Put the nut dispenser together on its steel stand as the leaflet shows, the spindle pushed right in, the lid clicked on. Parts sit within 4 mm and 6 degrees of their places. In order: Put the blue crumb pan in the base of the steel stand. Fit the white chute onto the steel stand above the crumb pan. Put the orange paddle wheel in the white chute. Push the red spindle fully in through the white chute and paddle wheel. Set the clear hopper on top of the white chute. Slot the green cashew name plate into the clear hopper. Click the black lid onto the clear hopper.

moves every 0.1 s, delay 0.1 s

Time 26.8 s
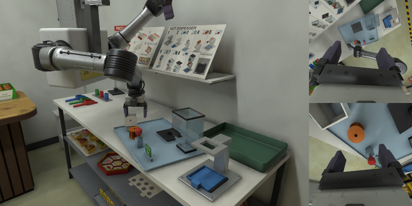C519 R473600509501600500599499489088e470524431 L517482508526597499495500400094e503458588

R484503552500490500500
R485504550501491500500e515507550
R486505546501491500500e511506547
R490504534500493500500e506508536
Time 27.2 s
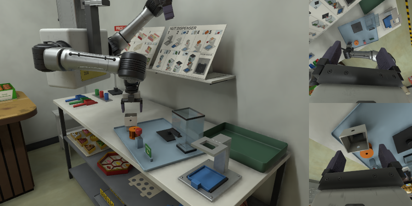C519 R467602531500600500600500503088e478528452 L517482508526597499495500400094e503459588

R494502521500496500500e503505521
R497502509
R499500504500499500500
hold
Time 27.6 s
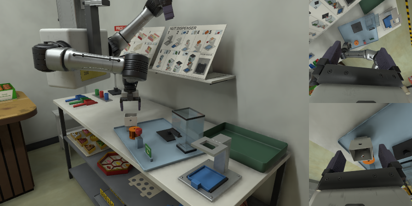C519 R464603539500600500600500509088e480530463 L517482508526597499495500400094e503459588

hold
hold
R500501495500501500500
R500501491
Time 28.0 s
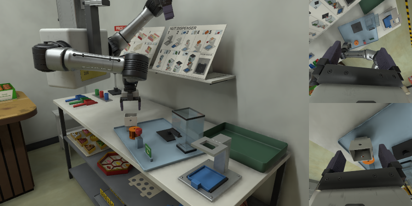C519 R464603539500600500600500509088e480530464 L517482508526597499495500400094e503459588

R500501487500501500500
R500501486500502500500
R501501487
R500501490500501500500
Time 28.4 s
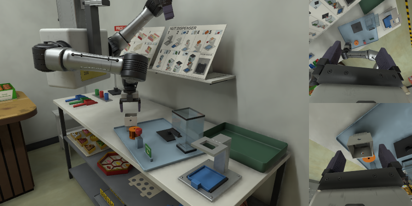C519 R465603534500600500600500507088e479530459 L517482508526597499495500400094e503459588

R500501494
R500500497
hold
hold
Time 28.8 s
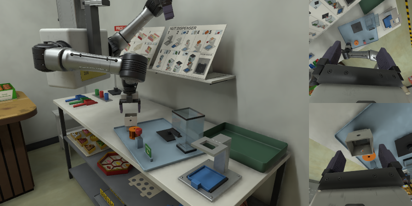C519 R465604532500600500600500506088e479530456 L517482508526597499495500400094e503459588

hold
R500508500
R500517500
R500523501
R500523501
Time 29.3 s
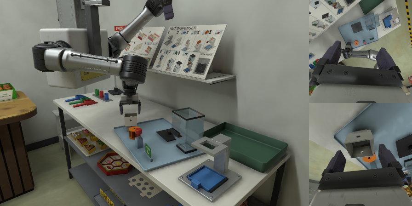C519 R465607532500600500600500506088e479532456 L517482508526597499495500400094e503459588

R500517501
R500510500
hold
hold
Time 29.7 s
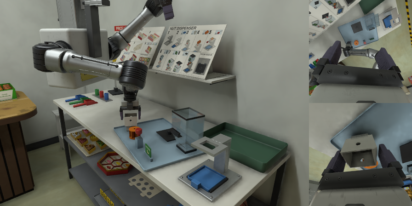C519 R465614532500600500600500506088e478537458 L517482508526597499495500400094e503459588

R500500500500500500473
hold
R500501500
hold
hold
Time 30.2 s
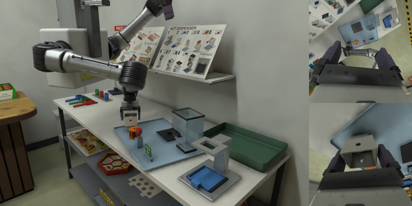C519 R465615532500600500600500506080e478537458 L517482508526597499495500400094e503459588

hold
hold
hold
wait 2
R501493500
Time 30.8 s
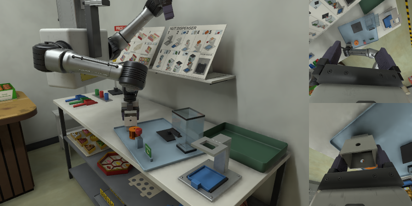C519 R465615532500600500600500506070e478537458 L517482508526597499495500400094e503459588

R502485499500501500500
R505473495500503500500
R508463490500504500500
R514457482500506500500
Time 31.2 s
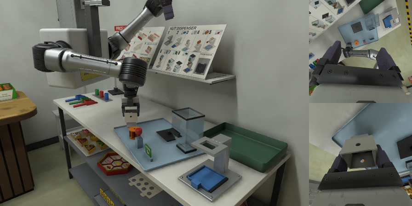C519 R466607531500600500600500503070e478533456 L517482508526597499495500400094e503459588

R519456476500508500500e494466472
R523459470500510501500e490466466 Le500499501
R526463466500510501500
R527467463500510500500
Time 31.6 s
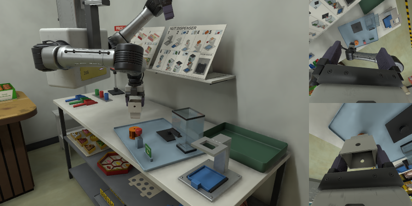C519 R474589520500600500600500491070e476520444 L517482508526597499495500400094e503458588

R527469461499510500500
R528473459499509500500
R529476458500509500500
R529479457500510500500
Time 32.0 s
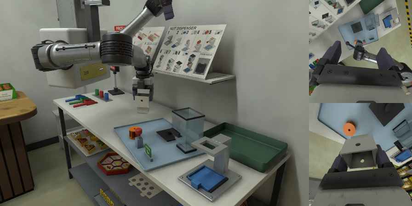C519 R486576503500600500597500477070e468511428 L517482508526597499495500400094e503458588

R529480456500510500500
R530482456500510500500e481489478
R531485455500510499500
R531487454499510499500
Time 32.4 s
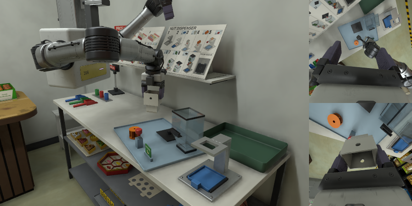C519 R499568484499600501593501463070e459506416 L517482508526597499495500400094e503458588

R531488454499509500500
R531490454500509500500
R532492454500510500500e492499492
R532494454500510500500e496499496
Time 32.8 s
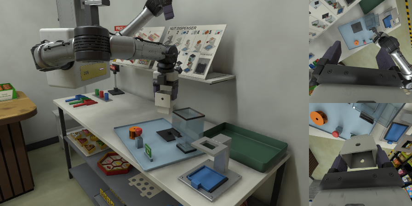C519 R512563464500600501587501450070e453506410 L517482508526597499495500400094e503458588

R533495454500510499500e500502499
R533498454499510499500e502505501
R533500455499510500500e507505506
R534503456499510500500e511507510
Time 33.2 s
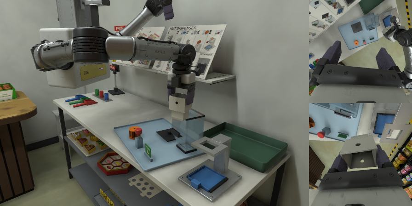C519 R526562445500600501579501438070e453506409 L517482508526597499495500400094e503458588

R535506456500509500500e515511514
R535511458500509499500e520514519
R535515462499509499500
R529519471499508499500
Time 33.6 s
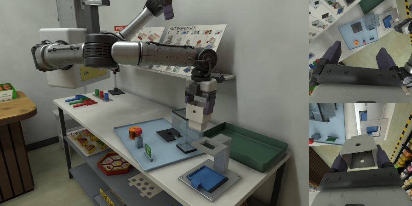C519 R540565426500600501569501428070e459511414 L517482508526597499495500400094e503458588

R522520481499506500500
R512517490
R505512498
R502506500
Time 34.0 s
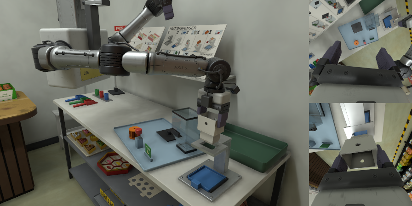C519 R548572419499600501564501423070e467519425 L517482508526597499495500400094e503458588

hold
R501501501
hold
hold
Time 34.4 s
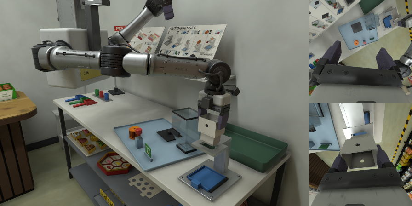C519 R548573419500600500564500423070e467520426 L517482508526597499495500400094e503458588

hold
R499503501
R498507502
R498511501
R499512500
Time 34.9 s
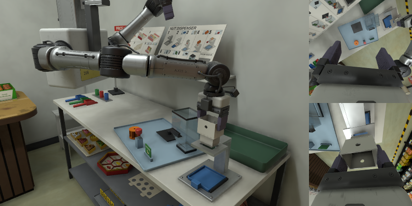C519 R548575419500600500564500423070e467520425 L517482508526597499495500400094e503458588

R500514500
R501516500
R500517500
R500514500
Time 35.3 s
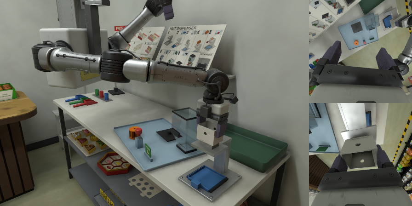C519 R548582419499600500564501423070e467524426 L517482508526597499495500400094e503458588

R500510500
R500507500
hold
R500501500
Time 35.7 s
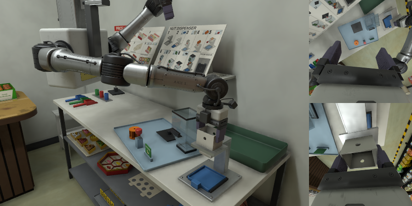C519 R548586419500600500564500423070e468527426 L517482508526597499495500400094e503458588

hold
hold
R500500501500500500511
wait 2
R500500500
hold
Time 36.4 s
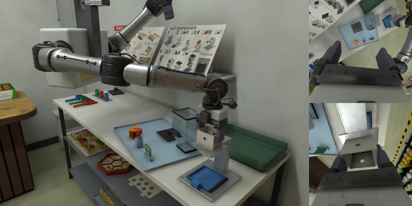C519 R548586419500600500564500423075e467527426 L517482508526597499495500400094e503458588

hold
R500496500
R500490500
R499481504500501500500e498485495
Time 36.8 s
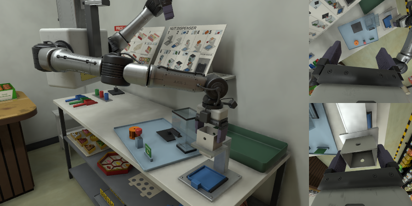C519 R548585419500600500564500423081e467527426 L517482508526597499495500400094e503458588

R497474511499502502500
R491473521498503504460
R484478534497504507460
R476483542497506508460
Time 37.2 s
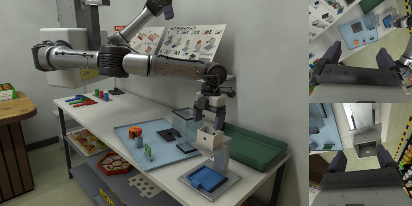C519 R545575426496600498561501421081e466520424 L517482508526597499495500400094e503458588

R469488546496507509460e495481494
R463492544496507510460e494482494
R460496542496507510460
R458501540497507510465
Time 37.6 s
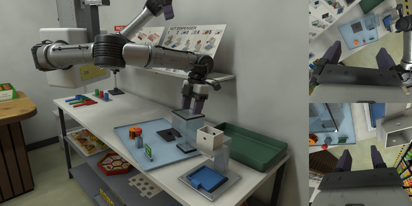C519 R532570444483598493553504415047e464512421 L517482508526597499495500400094e503458588

R457506539497507510500
R457511539496507510500e502501502
R460516540496507510500e505502507
R463521541496507510500e509507512
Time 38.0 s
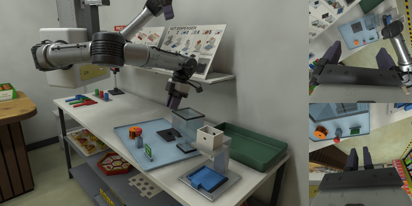C519 R514573461469594490544505410017e463510420 L517482508526597499495500400094e503458588

R467525541496507510500
R471529542497507510500
R476531543497507510500
R481533543496507510500
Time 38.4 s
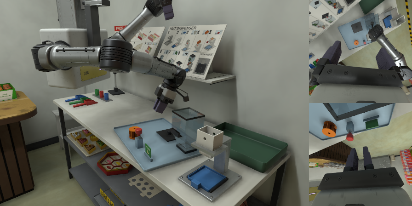C519 R501584478455588489534505406017e467515426 L517482508526597499495500400094e503459588

R486535543496507510500e518528537
R491537542496507509500
R495537542496506509500
R497537542497506509500
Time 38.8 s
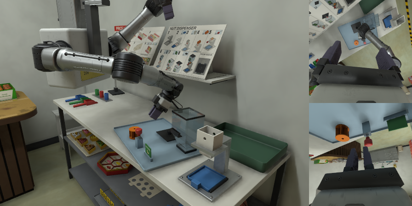C519 R495599496441580488523503403017e475527441 L517482508526597499495500400094e503458588

R500535540497506508500
R501529532497506507500
R501520522498504505500
R501512512499502502500
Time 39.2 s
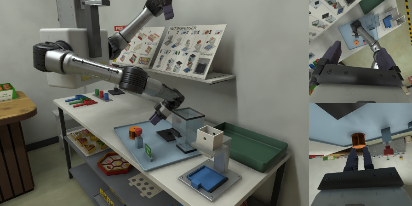C519 R495612512431572490515501401017e477543460 L517482508526597499495500400094e503458588

R501506505
R501502502500500500500
hold
hold
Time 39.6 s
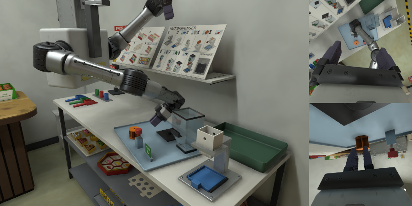C519 R495615514430571491514500401017e477546465 L517482508526597499495500400094e503458588

hold
R493506498500502500500e499499494
R485512496500503500500
R476519494499504500500
R472523494500505500500
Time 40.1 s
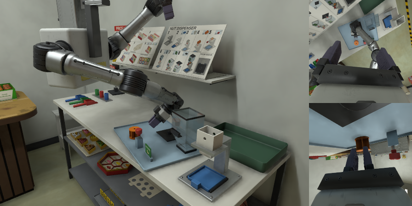C519 R492617513430571492512500401017e477547463 L517482508526597499495500400094e503458588

R473523494500505501500
R478520495500504501500
R485514498
R491507499500501500500
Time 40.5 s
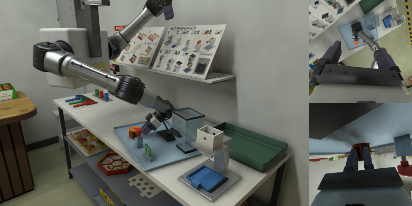C519 R482626511429570496505500400017e473552455 L517482508526597499495500400094e503458588

R497503500
hold
hold
R500500500500500500483
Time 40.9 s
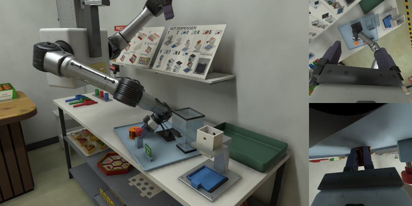C519 R479628511429570497504500400017e473554454 L517482508526597499495500400094e503458588

hold
R499500500
hold
hold
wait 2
